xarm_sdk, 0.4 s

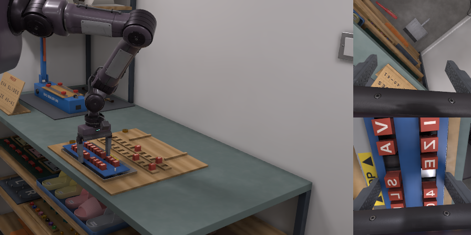R 205 -349 36, 0 0 -100, -73 69 0, 99. L 442 319 364, 0 0 -100, 0 100 0, 110. Base. Camera -1256 -801 683, 95 10 -31, 13 -99 5
right.set_servo_cartesian([204.5, -348.5, 36.2, -180.0, -0.1, -133.4])
right.set_gripper_position(768)
left.set_servo_cartesian([442.3, 319.5, 364.3, 179.9, 0.0, 180.0])
left.set_gripper_position(850)
base.move(0.0, 0.0, 0.0)

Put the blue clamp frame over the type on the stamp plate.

right.set_servo_cartesian([204.7, -348.2, 35.7, -180.1, -0.1, -133.4])
right.set_gripper_position(850)
left.set_servo_cartesian([442.3, 319.6, 364.2, 179.9, 0.0, 179.9])
base.move(-0.1, 0.1, 0.0)
